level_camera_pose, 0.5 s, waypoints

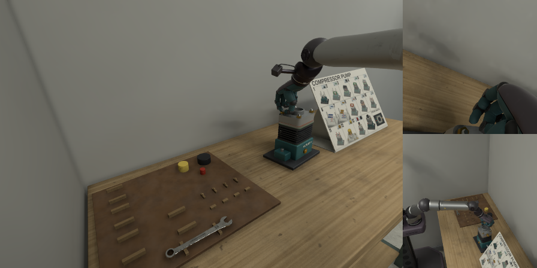R 285 244 694, 0 100 0, -16 0 99, 8, tips 16 30 106, 18 62 107, 6 43 74, -10 40 66, -22 39 59. Base. Camera 417, -3 40 92, 100 9 0
R571561423500600500484500599008t500500500i500500500m500500500r500500500l500500500 B500500500

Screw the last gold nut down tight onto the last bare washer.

R569561423500600500484500599007t502502500i500501501
